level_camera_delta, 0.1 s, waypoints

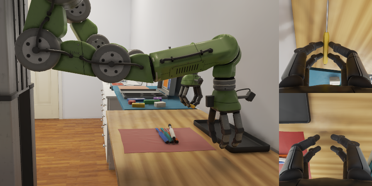R 251 247 717, 8 100 1, 18 0 -98, 28, tips 18 -22 147, 18 22 147, -18 22 147, -18 -22 147. L 255 251 1253, 0 100 0, -95 0 -31, 12, tips 18 15 146, 18 -13 145, -18 -14 145, -18 14 145. Base. Camera 312, 0 16 99, 100 -3 0

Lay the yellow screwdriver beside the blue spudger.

R501500500500500500499t500500500i500500500m500499500r500500500 L465499430499584506488t500496499i500504498m500505498r500493498 B500500500
